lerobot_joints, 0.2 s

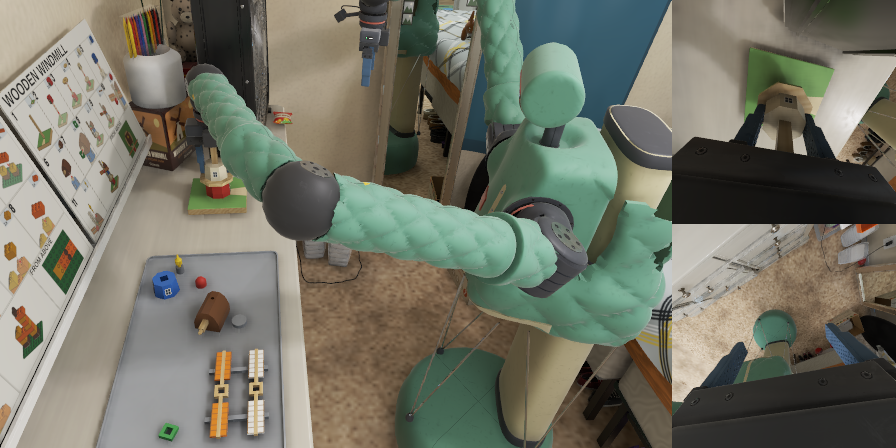R joints -12 133 47 124 -41 87 -125, 493 -228 1238, 0 0 -100, 0 -100 0, 110. L joints 118 27 -107 89 114 -87 -17, 824 56 1074, 0 0 -100, -96 -28 0, 51. Torso joints 525. Base. Camera 404 1045 1714, 9 -79 -61, -99 -15 5
{"right_j1.pos": -12.2, "right_j2.pos": 132.5, "right_j3.pos": 46.9, "right_j4.pos": 123.6, "right_j5.pos": -40.6, "right_j6.pos": 87.1, "right_j7.pos": -124.9, "right_grip.pos": 100, "left_j1.pos": 117.8, "left_j2.pos": 27.3, "left_j3.pos": -107.1, "left_j4.pos": 88.8, "left_j5.pos": 114.2, "left_j6.pos": -87.1, "left_j7.pos": -16.8, "left_grip.pos": 46, "t1.pos": 525.1, "forward.pos": 0.0, "left.pos": 0.0, "turn_left.pos": 0.0}

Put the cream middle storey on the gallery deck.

{"right_j1.pos": -12.2, "right_j2.pos": 132.5, "right_j3.pos": 46.9, "right_j4.pos": 123.6, "right_j5.pos": -40.6, "right_j6.pos": 87.1, "right_j7.pos": -124.9, "right_grip.pos": 100, "left_j1.pos": 117.7, "left_j2.pos": 27.2, "left_j3.pos": -107.1, "left_j4.pos": 88.7, "left_j5.pos": 114.2, "left_j6.pos": -87.1, "left_j7.pos": -16.8, "left_grip.pos": 56, "t1.pos": 525.1, "forward.pos": 0.0, "left.pos": 0.0, "turn_left.pos": 0.0}
